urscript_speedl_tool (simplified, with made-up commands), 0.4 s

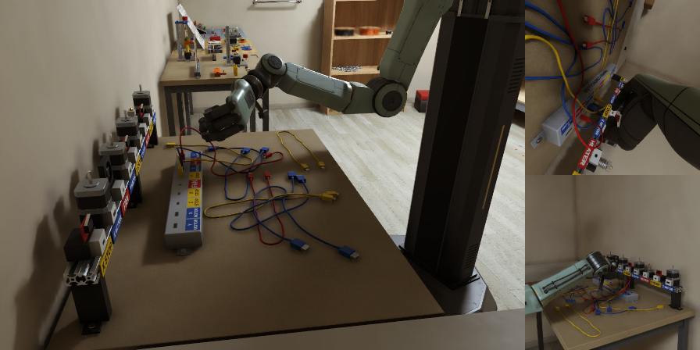R -151 329 916, -90 36 -24, 28 4 -96, 5, tips 22 39 129, 24 74 130, 8 52 90, -13 48 80. Base. Camera 434, 0 43 90, 100 1 0

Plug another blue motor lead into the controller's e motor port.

speedl(in_tool([-0.001, -0.057, 0.005, 0.06, 0.00, 0.03]), a=5)
rq_move(244)
set_thumb([0.000, 0.000, 0.000])
set_index([0.000, 0.000, 0.000])
set_middle([0.000, 0.000, 0.000])
set_ring([0.000, 0.000, 0.000])
set_base([0.000, 0.000, 0.089])
